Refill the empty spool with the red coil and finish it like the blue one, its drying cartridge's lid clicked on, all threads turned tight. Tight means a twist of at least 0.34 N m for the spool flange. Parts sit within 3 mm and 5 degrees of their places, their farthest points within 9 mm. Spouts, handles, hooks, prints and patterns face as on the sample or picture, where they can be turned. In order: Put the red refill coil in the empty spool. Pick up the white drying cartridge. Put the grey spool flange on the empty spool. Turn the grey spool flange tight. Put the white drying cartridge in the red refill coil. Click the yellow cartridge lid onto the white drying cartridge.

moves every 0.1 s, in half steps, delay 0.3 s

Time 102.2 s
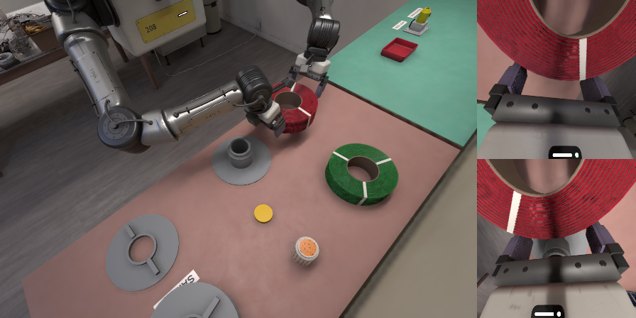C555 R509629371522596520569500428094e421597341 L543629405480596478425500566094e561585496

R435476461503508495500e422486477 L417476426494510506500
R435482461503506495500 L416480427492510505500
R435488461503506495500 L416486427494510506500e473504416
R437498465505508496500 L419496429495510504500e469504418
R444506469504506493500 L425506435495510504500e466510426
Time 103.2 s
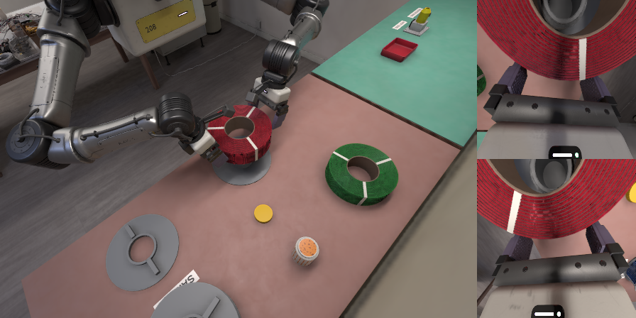C555 R469626345525595518557500418094e377593331 L507626374477595482436499577094e551589457

hold
R517506511502498494500 L489508488
R521520511 L493524488492502505500
R523528512502498494500 L494530491
R520528513 L489530491
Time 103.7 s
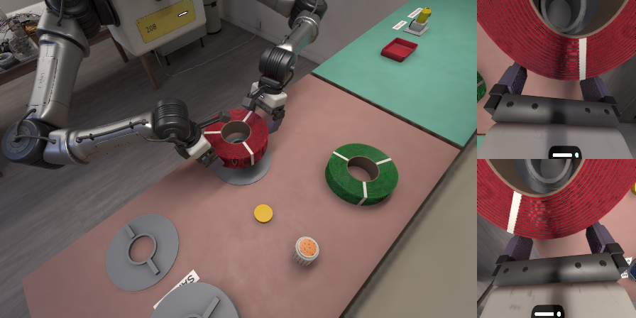C555 R467628344525595517556500417094e375593331 L506628373476595482437499577094e550590455

R517532511 L486532489
R513534509503498495500 L484534488
R514538511 L483536489
R514540511 L485538490
R514530511 L485530490
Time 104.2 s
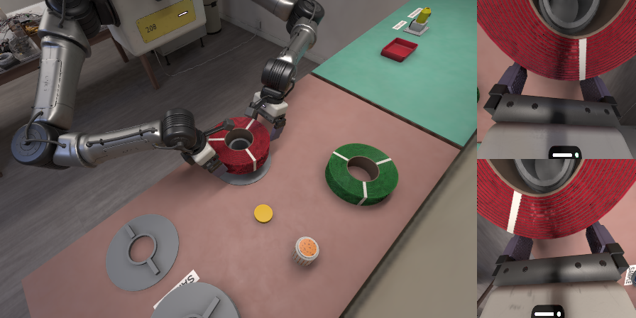C555 R469637344525596516556499417094e376597333 L507638373477595481437500577094e549595457

R514520511 L485520490e494510498
R515514510 L486512489
R515510510 L486508489
L485506490
R512504515
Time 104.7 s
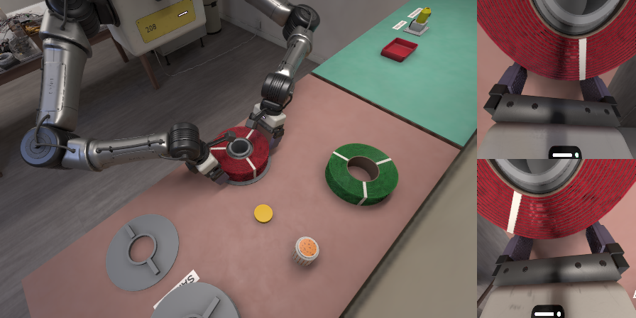C555 R468648344524596516556499417094e376602335 L507649373476595481437500577094e547599458

hold
hold
R504504509 L490506501
R495504504 L497504508
R483496496 L509498515
R474486488e475480494 L518488521499500502500
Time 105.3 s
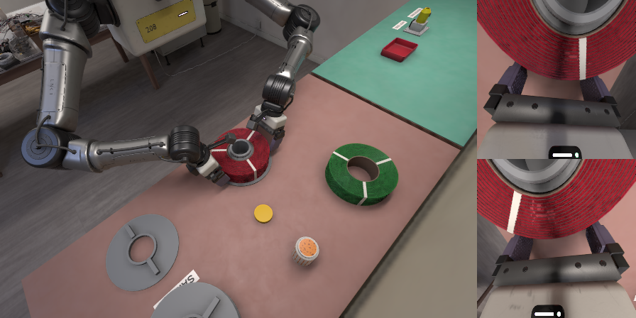C555 R469649343526595516556499417094e375602336 L508649372476595479437501577094e546600458

R484472488 L516472512
R495462492 L508462503
R498446499 L503446499
R499430502 L500428500
R500422500 L500420500e516458494
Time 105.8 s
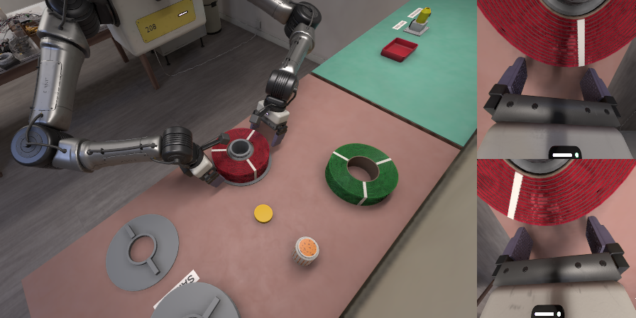C555 R465646342527595517557499418094e371599335 L510647375474594478437501578094e549599462

R501424498 L500422500
R500440500 L501438498
R500460500 L500460500
R500480500 L499482502
L500494500
